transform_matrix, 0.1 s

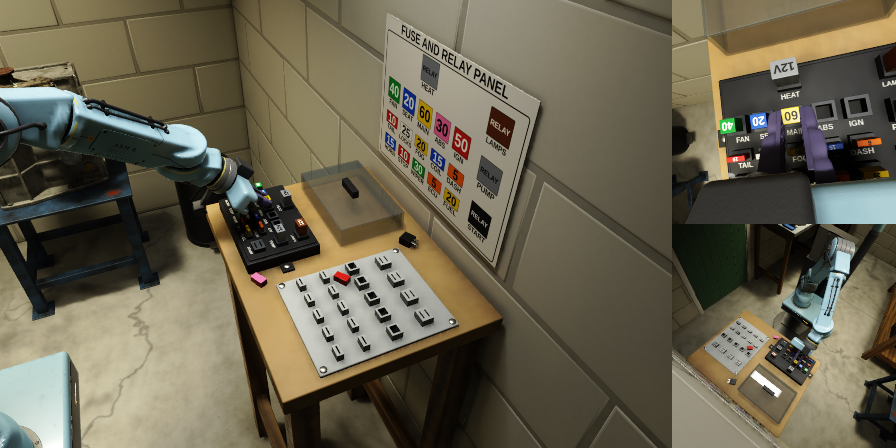R 614 249 913, 71 1 -71, 1 -100 0, 14. Base. Camera 425 -567 1509, 31 71 -63, 92 -40 0
matrix: 0.706 0.013 0.708 0.614 0.011 -1.000 0.008 0.249 0.708 0.002 -0.706 0.913; gripper: 0.014
base: 0.000 0.000 0.000

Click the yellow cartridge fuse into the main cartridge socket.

matrix: 0.720 0.013 0.694 0.615 0.012 -1.000 0.007 0.250 0.694 0.003 -0.720 0.898; gripper: 0.000
